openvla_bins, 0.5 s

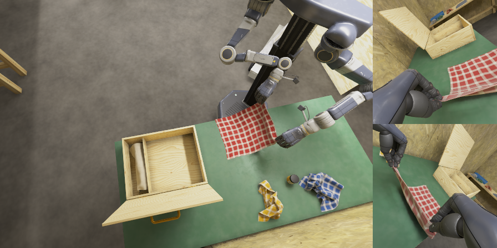R 447 -129 1183, -5 56 82, -66 60 -45, 0, tips 12 41 126, 18 50 125, 3 49 125, -13 47 122, -28 49 109. L 505 87 1103, -21 37 91, 86 -37 35, 0, tips 15 -40 125, 22 -51 126, 4 -47 125, -12 -47 121, -28 -49 110. Base. Camera 2060, 0 -39 -92

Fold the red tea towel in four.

124 130 128 128 129 127 0 128 128 128 128 128 128 128 128 128 128 128 128 128 128 128 124 129 128 128 129 127 0 128 128 128 128 128 128 128 128 128 128 128 128 128 128 128 130 127 128
